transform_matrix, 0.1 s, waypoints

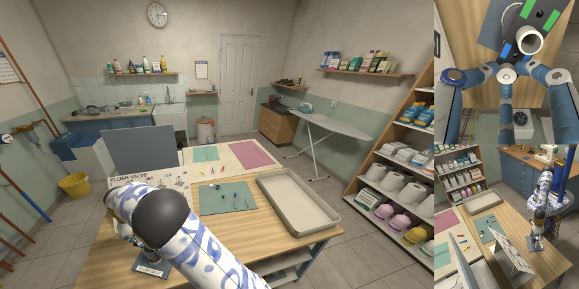R 426 367 975, 0 0 -100, -87 50 0, 23, tips 0 -19 147, 17 10 147, -18 9 147. Base. Camera 28 128 1625, 83 -22 -51, -25 -97 0
matrix: -0.499 -0.866 -0.002 0.426 -0.866 0.499 0.002 0.367 0.000 0.002 -1.000 0.975; gripper: 0.023; thumb: 0.000 -0.019 0.147; index: 0.017 0.010 0.147; middle: -0.018 0.009 0.147
base: 0.000 0.000 0.000

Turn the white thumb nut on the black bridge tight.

matrix: -0.559 -0.829 -0.002 0.425 -0.829 0.559 0.001 0.367 0.000 0.002 -1.000 0.975; gripper: 0.008; thumb: 0.000 -0.021 0.147; index: 0.012 0.007 0.147; middle: -0.016 0.009 0.147
